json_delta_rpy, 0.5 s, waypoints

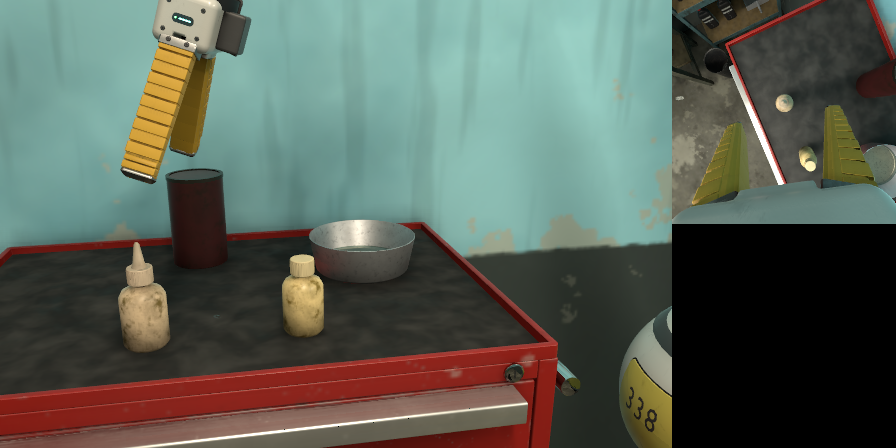R 652 -133 197, 30 -7 -95, -21 -98 0, 111. Camera 583 487 313, -16 -94 -29, -99 17 -1

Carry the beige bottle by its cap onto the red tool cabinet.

{"done": true}
